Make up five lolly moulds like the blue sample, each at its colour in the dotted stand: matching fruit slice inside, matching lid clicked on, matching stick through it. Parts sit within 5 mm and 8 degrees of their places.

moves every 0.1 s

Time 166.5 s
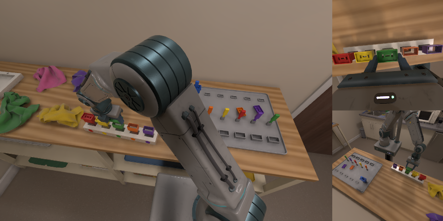C552 R440645348505598519598499478055e493535294

R500503500
hold
hold
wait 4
R500503498495499504500
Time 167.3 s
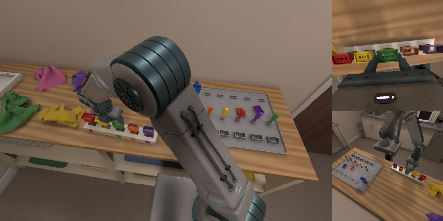C552 R440645348505598519598499478055e492535294

R500506498489499507500
R500507500488499508500
R500507500491500506500
R501505500497500502500
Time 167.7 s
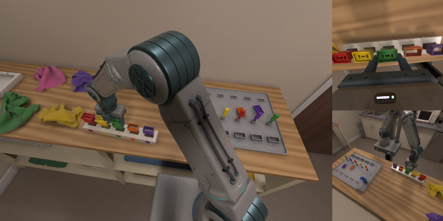C552 R440648348496600505598505479055e497537301

R503503501503500498500
R502504501510500494500
R500504499514500491500
R499503498510500494500
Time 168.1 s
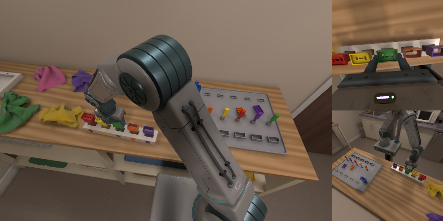C552 R441650348503599516598501480055e492537296

R499501500504500498500
R501500501
hold
hold
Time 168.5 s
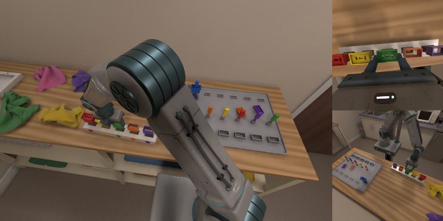C552 R441650348504598520598500480055e491537295

hold
R501504500
R500508499
R500509499
